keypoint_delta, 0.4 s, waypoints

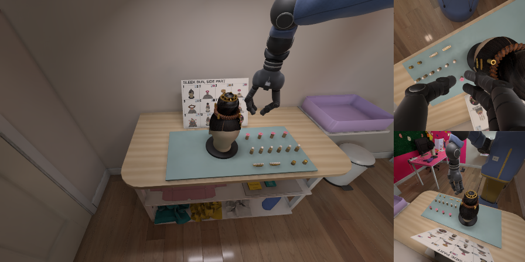R 267 378 566, 0 100 -1, -89 0 45, 14, tips 0 -18 176, 15 19 177, -15 18 177. Base. Camera 658, 0 66 75, 100 0 0

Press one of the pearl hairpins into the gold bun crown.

R529660487501499494499499508t500497502i500500501m500501501 B500500500
